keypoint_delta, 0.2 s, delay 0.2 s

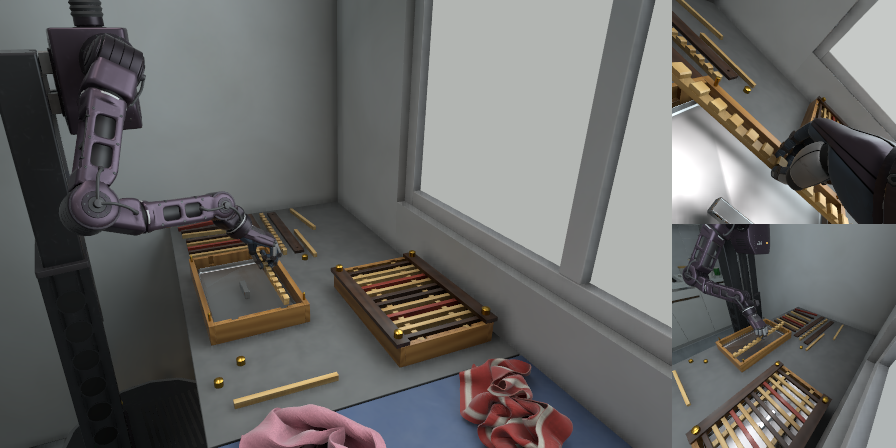R -184 533 1033, 1 100 1, 91 -1 42, 8, tips 13 33 104, 19 53 105, 3 53 104, -9 33 55, -18 33 50. Base. Camera 614, 0 38 92, 100 1 0

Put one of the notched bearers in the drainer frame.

R490510504527500492513497485t500510496i500496499m500496498r500500500l500500500 B500500500
